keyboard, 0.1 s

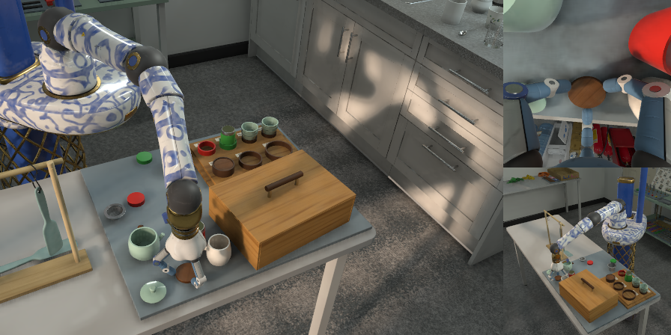R -98 962 740, 0 100 -1, 100 0 10, 52, tips 0 -34 135, 30 17 135, -29 17 135. Base. Camera 979, 4 64 77, 100 -6 0

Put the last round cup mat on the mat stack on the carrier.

> x3 thumb 0 0 2 index -1 -1 2 middle 1 -1 2
